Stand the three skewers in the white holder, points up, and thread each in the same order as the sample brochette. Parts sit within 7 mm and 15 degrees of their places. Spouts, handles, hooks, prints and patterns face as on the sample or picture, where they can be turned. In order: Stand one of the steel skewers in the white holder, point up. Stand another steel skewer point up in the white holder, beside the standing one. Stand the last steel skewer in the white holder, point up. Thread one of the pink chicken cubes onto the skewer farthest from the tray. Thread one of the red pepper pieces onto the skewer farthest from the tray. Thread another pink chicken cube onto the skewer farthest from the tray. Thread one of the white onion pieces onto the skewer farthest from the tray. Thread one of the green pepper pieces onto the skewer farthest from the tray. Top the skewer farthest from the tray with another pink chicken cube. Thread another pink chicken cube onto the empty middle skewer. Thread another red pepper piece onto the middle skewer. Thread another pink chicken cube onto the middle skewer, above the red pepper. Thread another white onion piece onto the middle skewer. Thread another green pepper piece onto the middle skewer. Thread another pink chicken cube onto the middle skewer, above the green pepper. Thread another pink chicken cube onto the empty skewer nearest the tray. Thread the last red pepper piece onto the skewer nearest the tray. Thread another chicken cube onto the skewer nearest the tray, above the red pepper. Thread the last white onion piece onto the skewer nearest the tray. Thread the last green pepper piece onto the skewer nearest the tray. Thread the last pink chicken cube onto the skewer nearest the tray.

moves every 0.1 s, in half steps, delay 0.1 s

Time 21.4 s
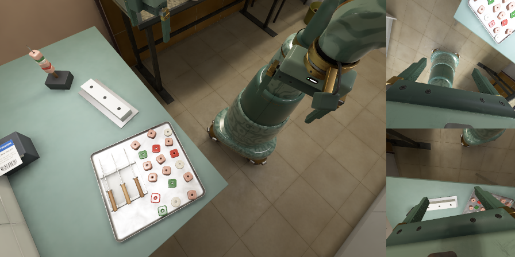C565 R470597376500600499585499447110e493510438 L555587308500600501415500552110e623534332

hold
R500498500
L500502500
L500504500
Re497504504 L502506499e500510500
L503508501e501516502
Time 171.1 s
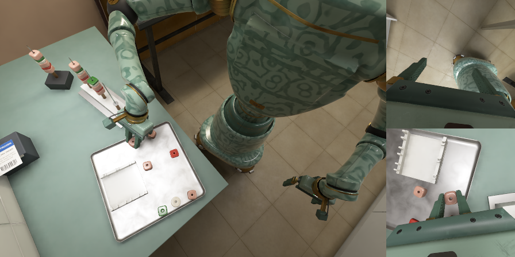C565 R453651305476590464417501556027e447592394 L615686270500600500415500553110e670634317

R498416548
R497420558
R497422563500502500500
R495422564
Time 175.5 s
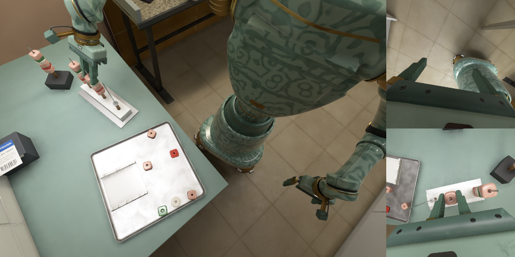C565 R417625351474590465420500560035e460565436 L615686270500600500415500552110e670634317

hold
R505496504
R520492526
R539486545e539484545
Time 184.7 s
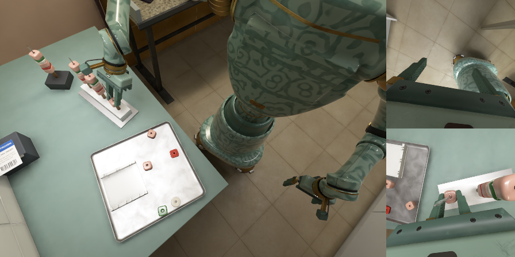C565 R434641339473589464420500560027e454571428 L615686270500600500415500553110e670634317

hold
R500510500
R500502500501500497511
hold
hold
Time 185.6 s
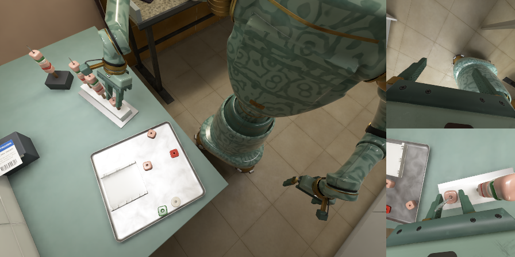C565 R435641340474590464420501560038e456570431 L615686270500600500415500553110e670634317

R554484530500506500500
R563490499500512500500
R559500458502518499500
R556510426502522499500
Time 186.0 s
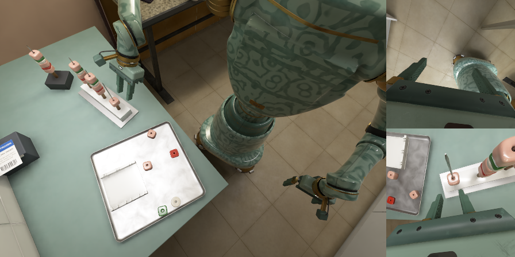C565 R447638344472590466424501565038e455571429 L615686270500600500415500553110e670634317

R556516417500524500500
R561516418500524500500e458540368
R567518425500524500500
R567518429500522500500
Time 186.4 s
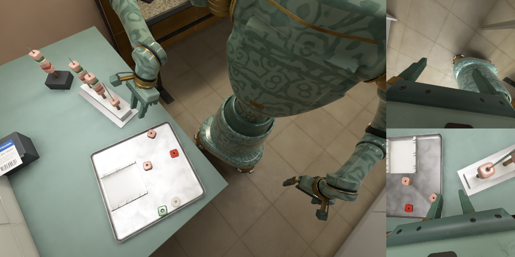C565 R458641328467590472435501576038e447578409 L615686270500600500415500553110e670634317

R570522432500522500500
R573522433500524500500
R573522433500524500500
R572522435499522498500
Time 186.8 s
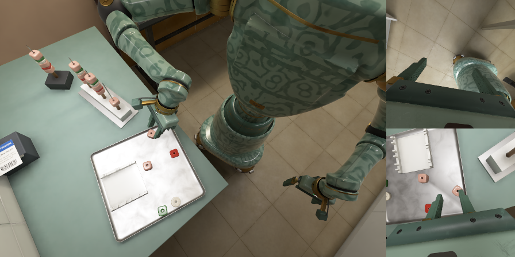C565 R475646310462590479452500588038e448587371 L615686270500600500415500553110e670634317

R563518444499518498500
R552514457498514501500
R529508478498508501500
R510500493
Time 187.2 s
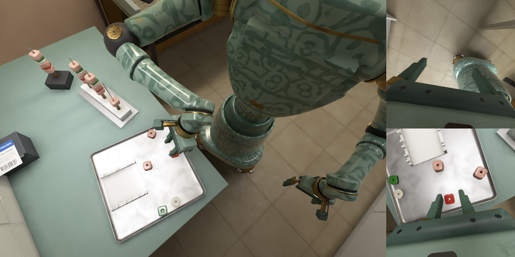C565 R488650299459590484463500593038e456590354 L615686270500600500415500553110e670634317

hold
hold
hold
hold
R499500503
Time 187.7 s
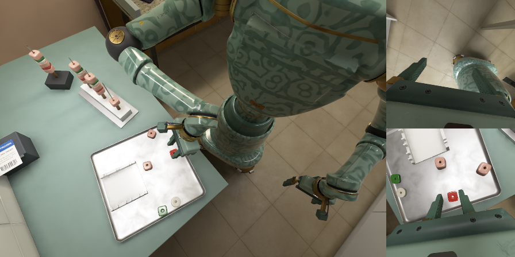C565 R488650299459590484464501593038e456590354 L615686270500600500415500552110e670634317

hold
R498500501
hold
hold
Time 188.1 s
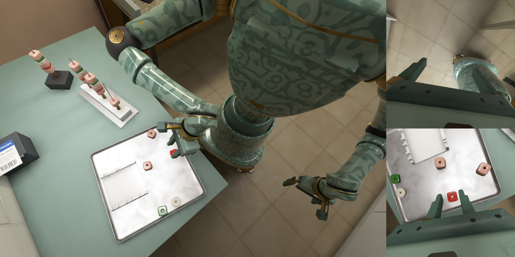C565 R488650299460590484464501593038e455590354 L615686270500600500415500553110e670634317

hold
R501522502
R503544501
R503542501
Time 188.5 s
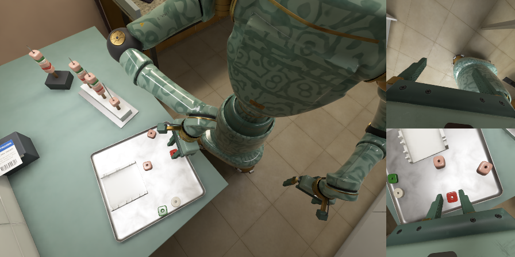C565 R488654299460590484464501593038e456591355 L615686270500600500415500553110e670634317

R501530502
R500518500
R500510500
hold
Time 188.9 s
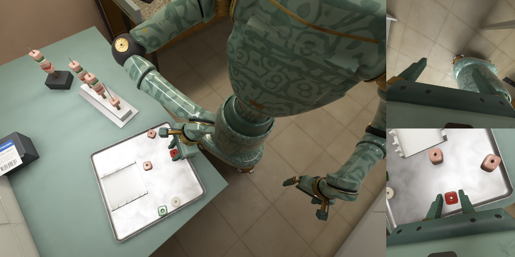C565 R488660299460590484464501593038e457596355 L615686270500600500415500553110e670634317

hold
R500500500500500500495
hold
hold
R501498502500500500495
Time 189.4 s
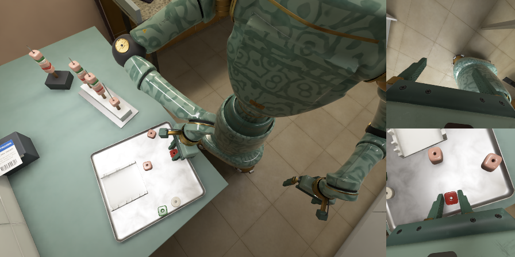C565 R488661299460590484464500593033e457596355 L615686270500600500415500553110e670634317

hold
R498498501500500500495
hold
R500500500
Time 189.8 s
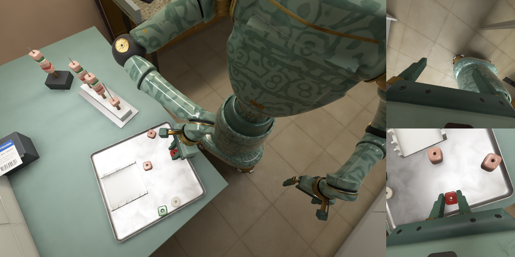C565 R488660299460590484464500593028e457596355 L615686270500600500415500553110e670634317

R501496502
R501470502500500500495
R496442502
R485428515500494500500
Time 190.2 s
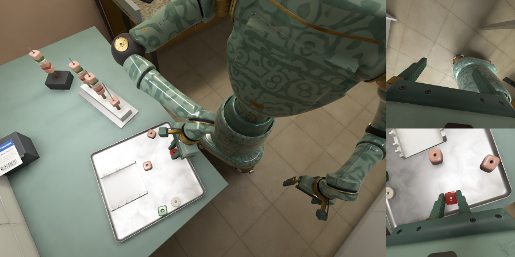C565 R488658299460590484464501593028e457595355 L615686270500600500415500553110e670634317

R470424529502488499500
R454430542502482499500
R445440551500480500500
R443444555500478500500
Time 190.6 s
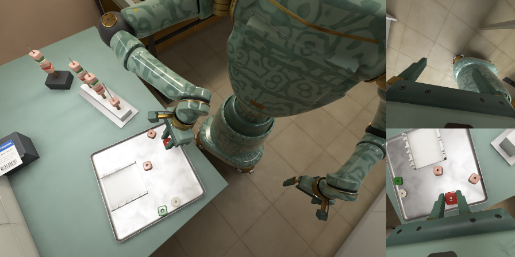C565 R482642305462590480455501590027e450585365 L615686270500600500415500553110e670634317

R443442555500478500500
R443444555500478500500
R442444553501476502500
R442444553501476502500
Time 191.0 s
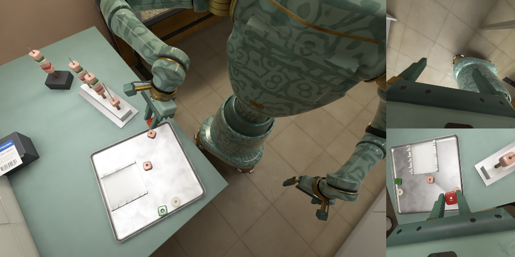C565 R469629317466590473441501581027e445578390 L615686270500600500415500552110e670634317

R443444555500478500500
R443444555500478500500
R445446551501478502500
R451452544501480502500
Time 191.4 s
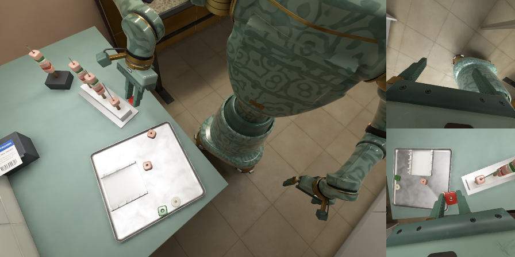C565 R456617329471590468428501569027e448571415 L615686270500600500415500552110e670634317

R462464536500484500500
R481480519
R494492505
hold
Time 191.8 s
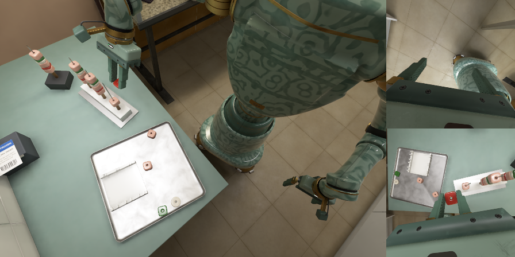C565 R448609336474590464420501560027e454569427 L615686270500600500415500553110e670634317

hold
R478504505500498500504
R454506511
R443504512
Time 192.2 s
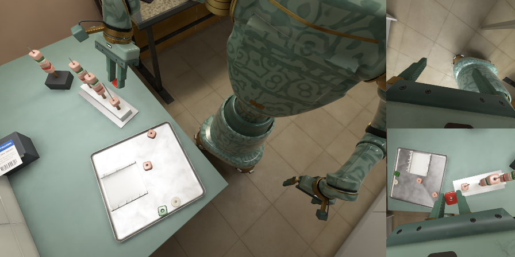C565 R446609336474590465420501560027e454569428 L615686270500600500415500553110e670634317

R443502512501500502500
R457504509
R476510506
R490518503
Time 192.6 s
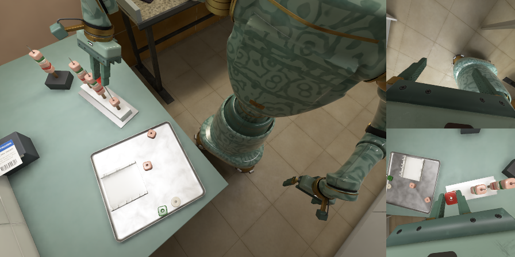C565 R434610338474590465420500559027e455568430 L615686270500600500415500553110e670634317

R498528501
R501548502
R501570502
R500584500
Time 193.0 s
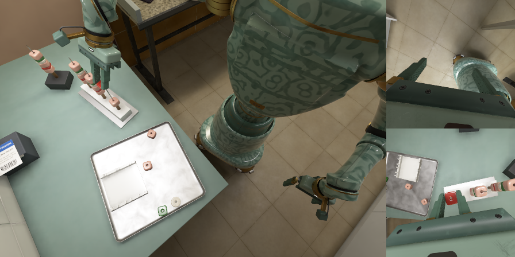C565 R433617339474590465420500560027e455569430 L615686270500600500415500553110e670634317

R500586500
R501576502
R502562504
R503536501
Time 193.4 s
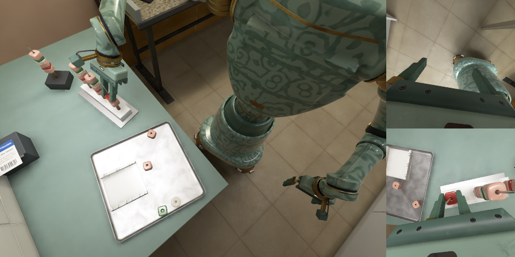C565 R433634339474590465420500560027e455570429 L615686270500600500415500553110e670634317

hold
R501510502
hold
hold
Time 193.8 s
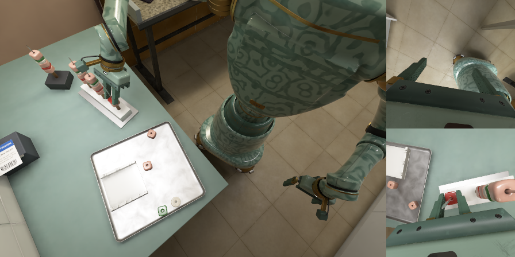C565 R433637339474590464420500560027e454571429 L615686270500600500415500553110e670634317

R500506500
R500502500502500499511
hold
hold
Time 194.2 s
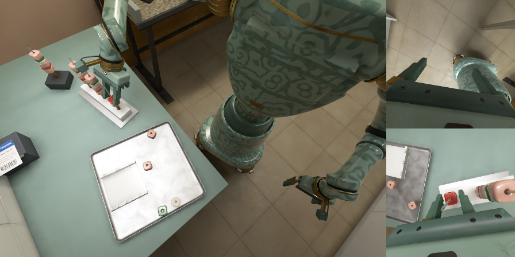C565 R433637339474590465420500559038e454571429 L615686270500600500415500553110e670634317

hold
R505496504
R518492522
R536488540e522490538
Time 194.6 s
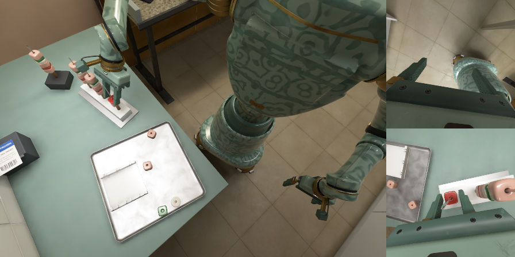C565 R435637341474590465420500560038e456570430 L615686270500600500415500553110e670634317

R554490535500494500500e525492539
R568500514499486498500
R566518475501480497500
R556532439502476499496
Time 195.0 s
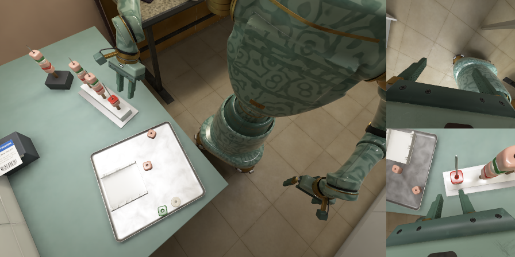C565 R446636345477590463416500554038e459569436 L615686270500600500415500552110e670634317

R551536424500474500500
R551534421500474500500
R554534422500474500500
R551534426500476500500
